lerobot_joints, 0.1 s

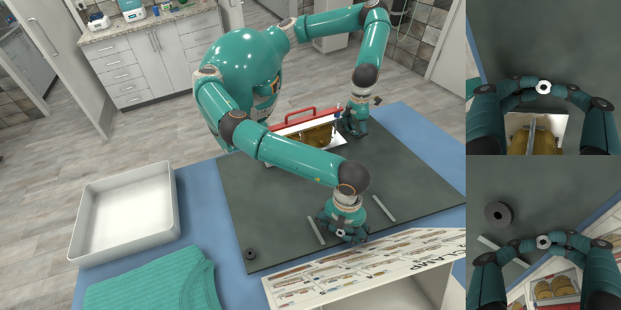R joints 112 53 -90 44 105 -83 -2, 677 -320 15, 2 0 -100, 96 28 2, 16, tips 0 -18 129, 12 14 131, -12 15 131. L joints 124 48 -96 96 -75 75 40, 502 57 15, -2 0 -100, 86 -50 -2, 16, tips 0 18 129, 12 -15 131, -12 -14 131. Torso joints 400. Base. Camera 801 -671 686, -60 39 -70, 67 72 -18
{"right_j1.pos": 111.9, "right_j2.pos": 53.5, "right_j3.pos": -90.3, "right_j4.pos": 43.9, "right_j5.pos": 105.3, "right_j6.pos": -83.2, "right_j7.pos": -2.5, "right_grip.pos": 12, "right_thumb_x.pos": 0.0, "right_thumb_y.pos": -18.1, "right_thumb_z.pos": 129.0, "right_index_x.pos": 11.5, "right_index_y.pos": 14.5, "right_index_z.pos": 130.7, "right_middle_x.pos": -11.5, "right_middle_y.pos": 14.7, "right_middle_z.pos": 130.7, "left_j1.pos": 124.0, "left_j2.pos": 48.0, "left_j3.pos": -95.5, "left_j4.pos": 95.8, "left_j5.pos": -75.0, "left_j6.pos": 74.6, "left_j7.pos": 40.4, "left_grip.pos": 12, "left_thumb_x.pos": 0.0, "left_thumb_y.pos": 18.2, "left_thumb_z.pos": 128.9, "left_index_x.pos": 11.5, "left_index_y.pos": -14.5, "left_index_z.pos": 130.5, "left_middle_x.pos": -11.5, "left_middle_y.pos": -14.4, "left_middle_z.pos": 130.8, "t1.pos": 399.6, "forward.pos": 0.0, "left.pos": 0.0, "turn_left.pos": 0.0}

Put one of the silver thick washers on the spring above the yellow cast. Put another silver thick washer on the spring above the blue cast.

{"right_j1.pos": 112.3, "right_j2.pos": 53.6, "right_j3.pos": -90.2, "right_j4.pos": 43.9, "right_j5.pos": 105.2, "right_j6.pos": -83.7, "right_j7.pos": -2.4, "right_grip.pos": 1, "right_thumb_x.pos": 0.0, "right_thumb_y.pos": -7.4, "right_thumb_z.pos": 123.8, "right_index_x.pos": 11.5, "right_index_y.pos": 5.3, "right_index_z.pos": 125.7, "right_middle_x.pos": -11.5, "right_middle_y.pos": 5.6, "right_middle_z.pos": 125.8, "left_j1.pos": 124.0, "left_j2.pos": 48.0, "left_j3.pos": -95.5, "left_j4.pos": 95.8, "left_j5.pos": -75.0, "left_j6.pos": 74.6, "left_j7.pos": 40.4, "left_grip.pos": 1, "left_thumb_x.pos": 0.0, "left_thumb_y.pos": 9.0, "left_thumb_z.pos": 123.8, "left_index_x.pos": 11.5, "left_index_y.pos": -5.6, "left_index_z.pos": 126.3, "left_middle_x.pos": -11.5, "left_middle_y.pos": -5.4, "left_middle_z.pos": 125.7, "t1.pos": 399.5, "forward.pos": 0.0, "left.pos": 0.0, "turn_left.pos": 0.0}
